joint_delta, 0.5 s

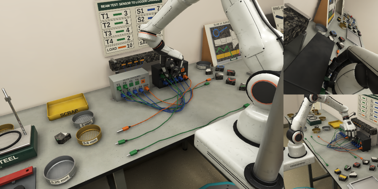R joints -13 27 98 -62 84 103, 623 -5 91, 5 0 -100, -10 -100 -1, 6, tips 22 53 175, 34 82 179, 9 79 177, -14 57 88, -30 56 79. Torso joints 468. Base. Camera -234 552 539, 80 -34 -49, -44 -90 -9

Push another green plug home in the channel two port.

R499519466497516484494t502526490i496483494m499489495r500502493l500502494 B500500500
